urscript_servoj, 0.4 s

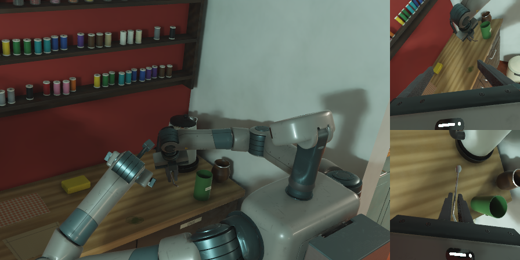R joints 81 19 -88 80 -122 98 85, 745 -156 90, 27 -35 -90, -45 -87 21, 15. L joints 53 44 -26 141 -119 89 8, 568 156 319, 66 -49 -57, -73 -58 -36, 128. Torso joints 752. Camera -496 859 1141, 66 -59 -46, -61 -78 12
servoj([1.4188, 0.3248, -1.5446, 1.3964, -2.1347, 1.7081, 1.4843]) # right
rq_move(226) # right
servoj([0.9229, 0.7593, -0.4619, 2.4570, -2.0761, 1.5583, 0.1434]) # left
rq_move(0) # left
set_torso([0.752])

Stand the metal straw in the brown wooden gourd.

servoj([1.5691, 0.4116, -1.5486, 1.2417, -1.8502, 1.8114, 0.6540]) # right
rq_move(255) # right
